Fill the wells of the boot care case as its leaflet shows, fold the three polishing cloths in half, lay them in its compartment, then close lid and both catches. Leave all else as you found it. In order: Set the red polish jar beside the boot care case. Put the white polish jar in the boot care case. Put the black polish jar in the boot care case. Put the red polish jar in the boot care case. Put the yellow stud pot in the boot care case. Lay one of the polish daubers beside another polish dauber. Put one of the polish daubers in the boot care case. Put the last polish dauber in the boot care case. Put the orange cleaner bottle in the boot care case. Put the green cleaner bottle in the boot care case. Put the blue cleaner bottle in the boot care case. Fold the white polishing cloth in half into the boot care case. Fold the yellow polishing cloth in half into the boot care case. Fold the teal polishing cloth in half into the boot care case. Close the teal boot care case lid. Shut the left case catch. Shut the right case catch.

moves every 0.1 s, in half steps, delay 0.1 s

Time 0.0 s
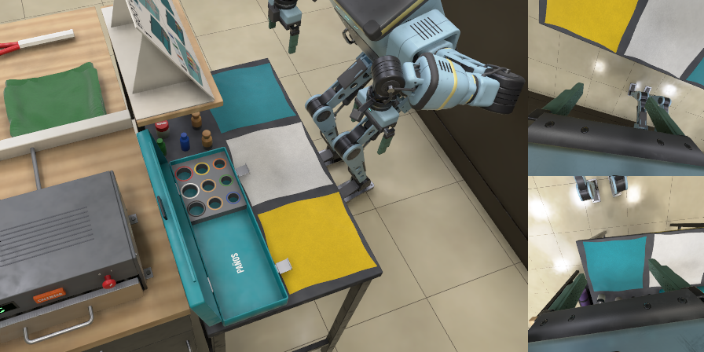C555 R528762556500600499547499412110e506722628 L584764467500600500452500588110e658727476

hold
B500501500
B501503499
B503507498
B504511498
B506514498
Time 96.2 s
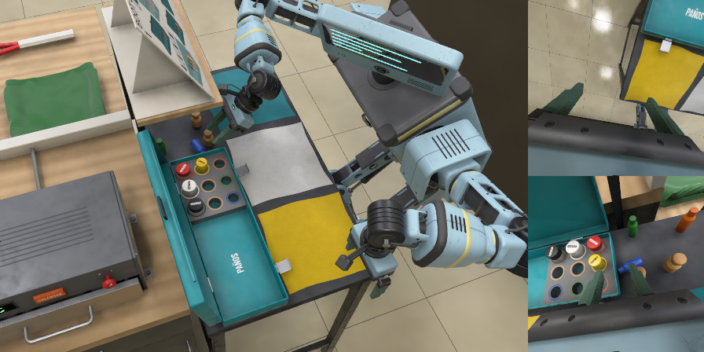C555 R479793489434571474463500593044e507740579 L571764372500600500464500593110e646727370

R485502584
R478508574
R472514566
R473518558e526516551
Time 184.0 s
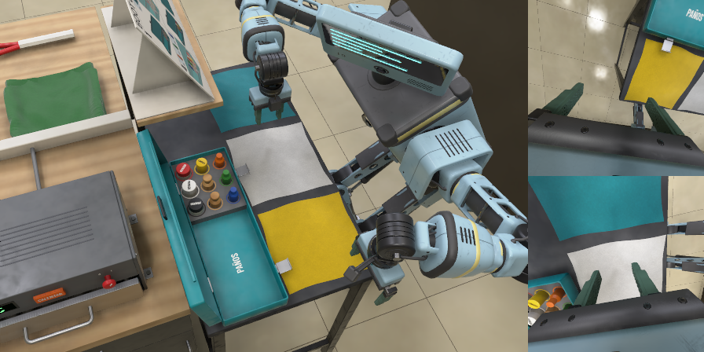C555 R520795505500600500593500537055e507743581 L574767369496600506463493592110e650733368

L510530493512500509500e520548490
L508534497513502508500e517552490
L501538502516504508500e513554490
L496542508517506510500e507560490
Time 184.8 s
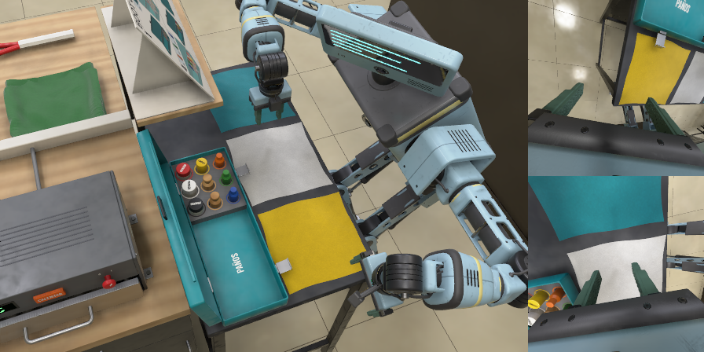C555 R520795505500600500593500537055e507743581 L573783371484595528471468590110e654756364

L458538547517522512500e466564491
L449532556515526514500e451560492
L445526566512528513500e438558494
L441520574511530512500e432550496
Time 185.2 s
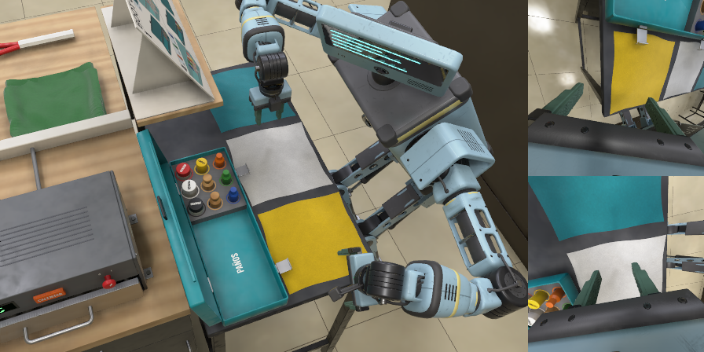C555 R520795505500600500593500537055e507743581 L565791380481589542488456589110e647770362

L440514580510532513500e424542499
L440506587507534512500e421530502
L444500595502536513500e414520505
L446494598500538513500e410508507
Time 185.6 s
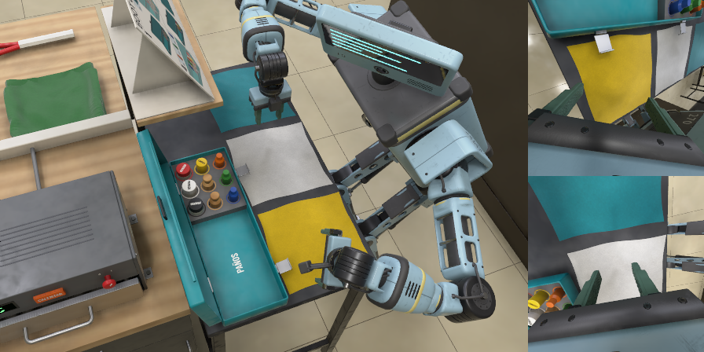C555 R520795505500600500593500537055e507743581 L552794397485584552514450585110e630779362

L452492599497540512500e408500511
L459488598494540512500e405486516
L466486598491538512500e410480520
L474484595487538512500e412468523
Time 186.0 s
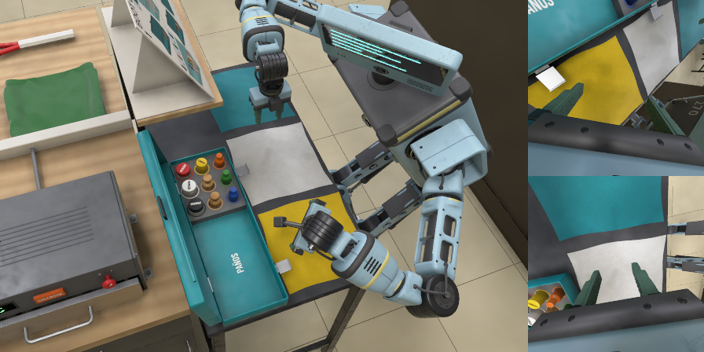C555 R520795505500600500593500537055e507743581 L542792419493584553542454578110e610779364

L480486590483538510500e415456526
L485488584482536509500e422452529
L489492576482534509500e430450533
L496494568480532510500e438446534
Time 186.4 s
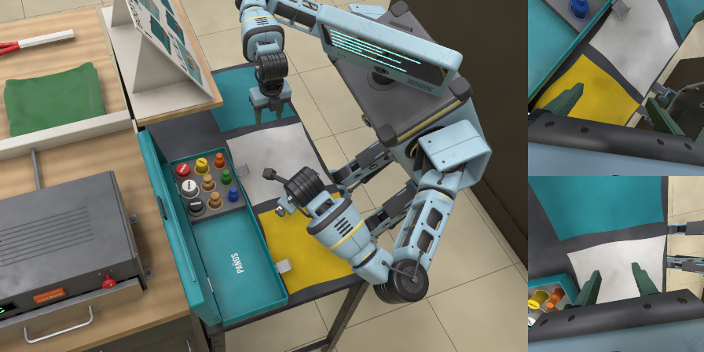C555 R520795505500600500593500537055e507743581 L537789438500590544566467568110e592771370

L500496560479528508500e447446532
L501498552478526507500e449444538
L501500544478524507500e456444538
L502502536478522507500e465446534
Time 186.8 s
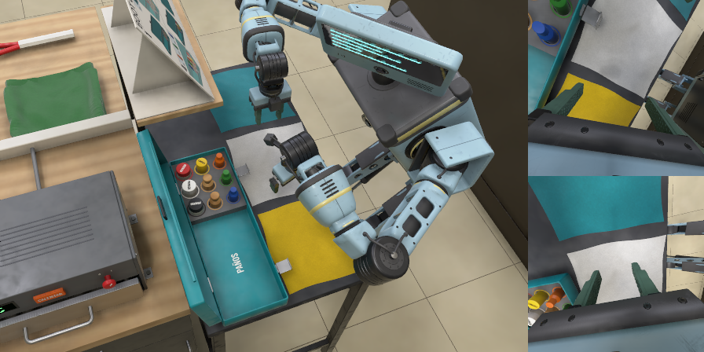C555 R520795505500600500593500537055e507743581 L537788451503596528581481555110e580759377

L503504528479520506500e470454533
L503502520481518504500e477452532
L503504518482514503500e482456529
L502504513485512504500e485466526
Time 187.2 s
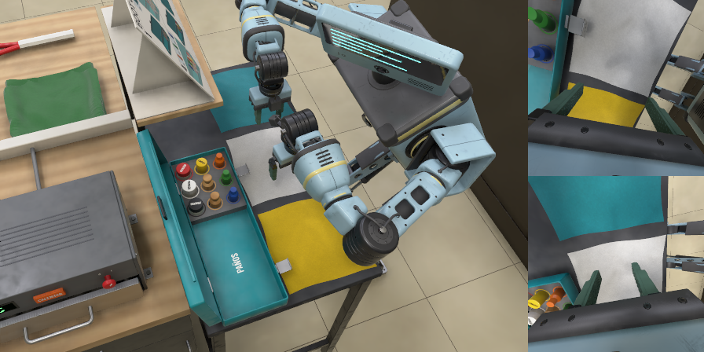C555 R520795505500600500593500537055e507743581 L537789458502599512589493544110e573748384

L502500509488510504500e490472520
L502502506490506503500e492478516
L501502504493504500500
L500502503496504501500
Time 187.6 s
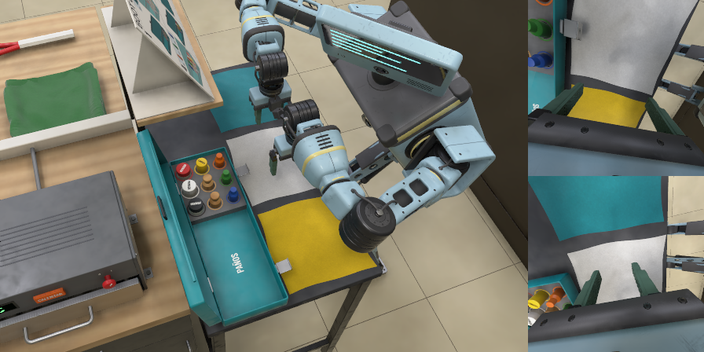C555 R520795505500600500593500537055e507743581 L538790460500600502592499538110e571742389

hold
hold
R500502500 L500502500
R498506501 L500508500500500500494
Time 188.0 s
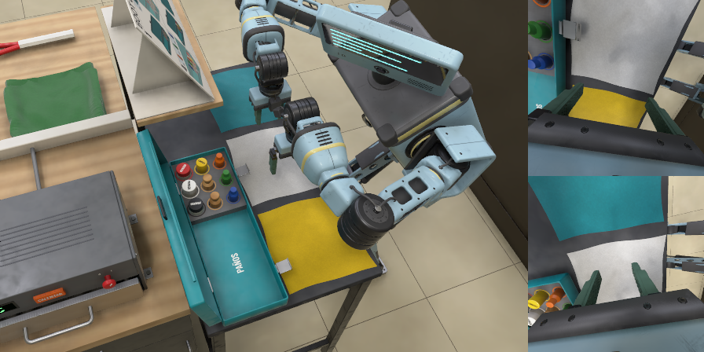C555 R520795505500600500593500537055e507743581 L538790460500600500593500536110e570741390

R500518503 L500524500e499508498
R500530503500502500497 L500538500500502500494e497512500
R500538503 L501550502
R501542504500502500500 L501556502500502500494
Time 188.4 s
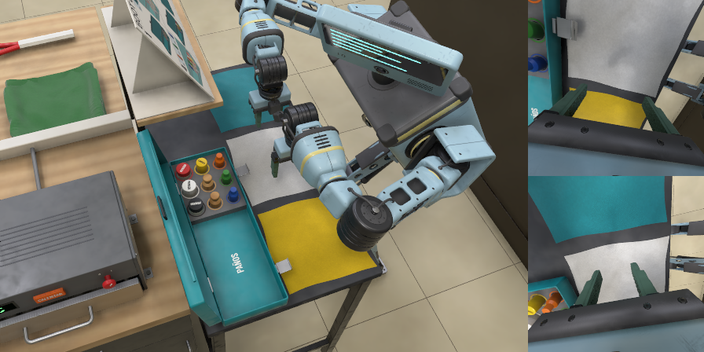C555 R520800506501600500593500536052e506745581 L538796460500600500593500536098e569743390

R501546504500502500500e497520502 L501560502500502500500
R501546504498504501500e498518504 L500558500500502500494
R500542503e498516501 L500554500500502500500
R500538503 L500548500500502500494
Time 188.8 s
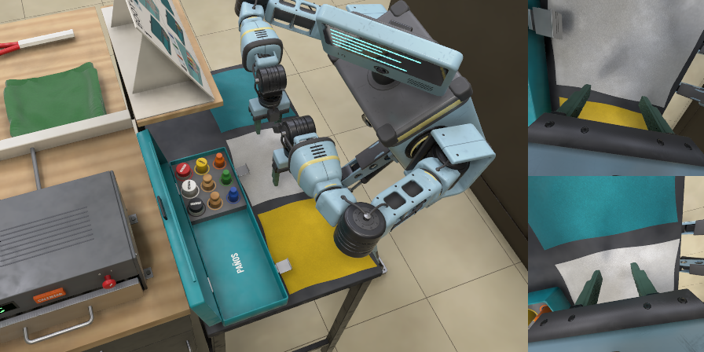C555 R520809507500600500594500534052e506749582 L538808460500600500594500535086e568749389

R501530502 L501536502
R501524502 L501526502500500500494
R500518500 L500518500
R500514500 L500514500500500500494
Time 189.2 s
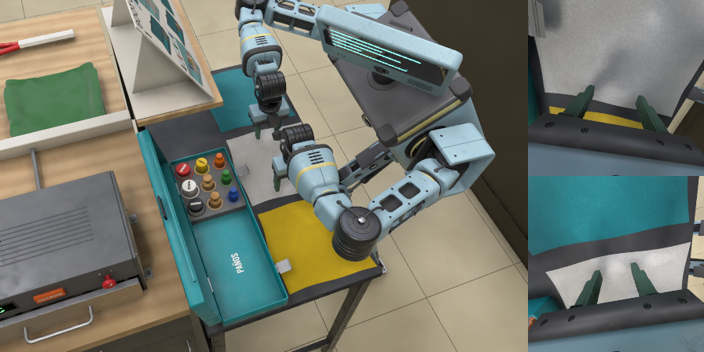C555 R520816507500600499594500534052e505752582 L538816461500600500594500534074e567754389

R500508500 L500508500
R500504500 L500504500500500500494
R500504500500500500497
L500500500500500500494
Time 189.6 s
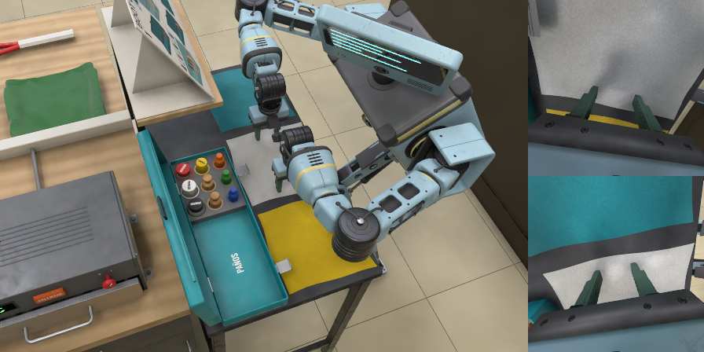C555 R520817507500600499594500534052e505753582 L538817461500600500594500534062e567755389

hold
L499500498500500500494
hold
hold
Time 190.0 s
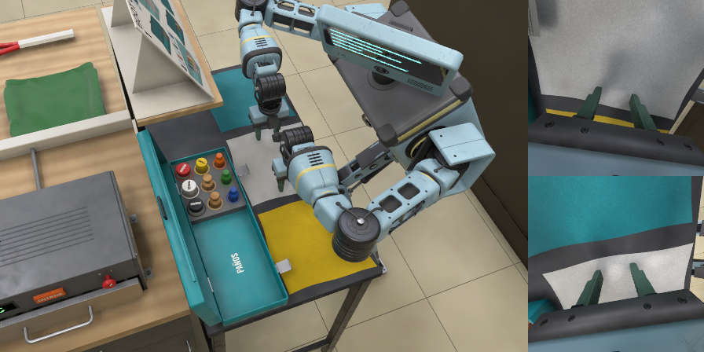C555 R520817507500600500594500534049e505753582 L538817460500600500594500534050e567755389

hold
L500504500
L500506500
L500506500
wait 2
R499504498500500500495 L500506500500500500494
L500504500
R497504500500500500494 L500504500500502500494
L500504500500502500494
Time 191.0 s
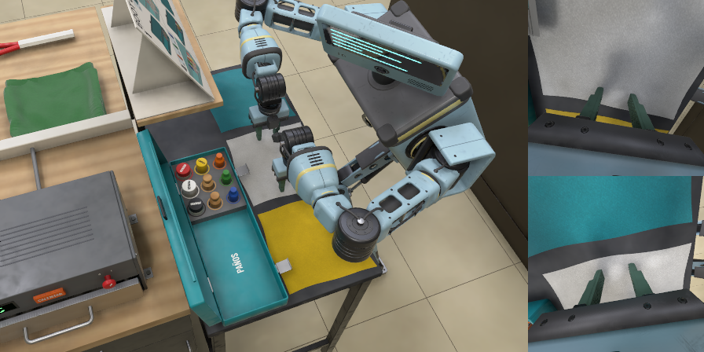C555 R520817507500600500594500534044e505753582 L538817460500600500594500534045e567756389

R500504500
R500504500500500500494 L500504500500500500494
hold
R498504501500500500494 L499504498500500500494
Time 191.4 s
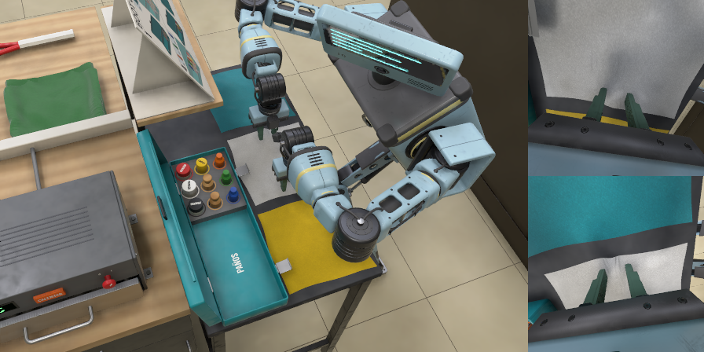C555 R520817507500600500594500534033e505753582 L538817461500600500594500533033e567756389

hold
R500504500500500500494 L500504500500500500494
hold
hold
